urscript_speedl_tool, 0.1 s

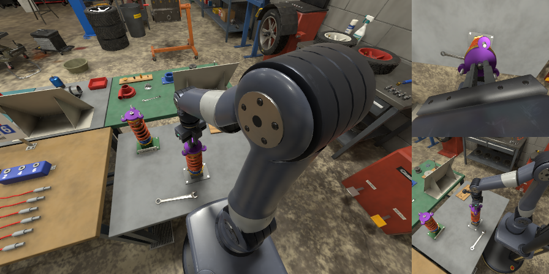R -54 510 369, 0 100 1, 75 0 66, 16. Base. Head -16 52. Camera 802, 0 78 62, 100 0 0

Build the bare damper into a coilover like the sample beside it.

speedl(in_tool([-0.003, -0.004, 0.000, -0.02, -0.02, -1.03]), a=5)
rq_move(188)
set_base([0.000, 0.000, 0.00])
set_head([0.00, 0.00])
